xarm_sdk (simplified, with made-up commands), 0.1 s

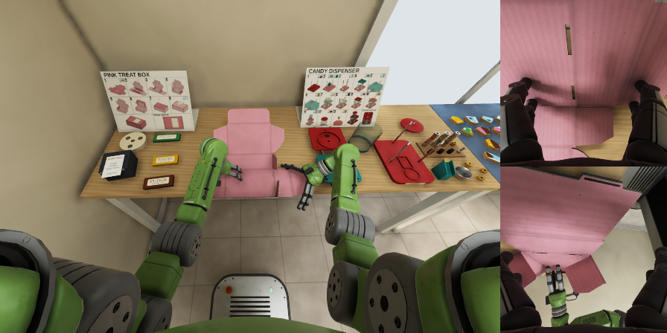R 497 -173 882, -15 71 -69, -97 -23 -2, 126, tips 18 -100 127, 18 102 129, -18 101 129, -18 -102 129. L 569 125 864, 21 1 -98, 0 100 0, 126, tips 18 83 142, 18 -83 141, -18 -83 142, -18 83 141. Base. Head 0 55. Camera 104 -1 1603, 57 0 -82, 0 -100 0
right.set_servo_cartesian([497.2, -173.5, 882.1, -178.5, 46.4, -75.7])
right.set_gripper_position(850)
right.move_thumb(18.2, -100.4, 127.2)
right.move_index(18.4, 102.2, 128.6)
right.move_middle(-18.4, 101.3, 129.2)
right.move_ring(-18.4, -102.3, 128.7)
left.set_servo_cartesian([569.4, 124.7, 863.7, 179.7, 11.9, -179.8])
left.set_gripper_position(850)
left.move_thumb(18.5, 82.7, 141.5)
left.move_index(18.4, -82.8, 141.4)
left.move_middle(-18.4, -82.7, 141.9)
left.move_ring(-18.4, 83.3, 141.5)
base.move(0.0, 0.0, 0.0)
head.move(0.0, 54.9)

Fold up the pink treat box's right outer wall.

right.set_servo_cartesian([467.4, -170.3, 899.3, -174.6, 51.5, -79.7])
right.move_thumb(18.2, -100.9, 126.8)
right.move_index(18.4, 101.9, 128.1)
right.move_middle(-18.4, 102.3, 128.3)
right.move_ring(-18.4, -101.4, 128.6)
left.set_servo_cartesian([566.9, 127.7, 853.2, 177.7, 11.9, -180.1])
left.move_thumb(18.4, 80.6, 143.3)
left.move_index(18.4, -62.6, 149.5)
left.move_middle(-18.4, -83.3, 141.5)
left.move_ring(-18.4, 83.6, 141.4)
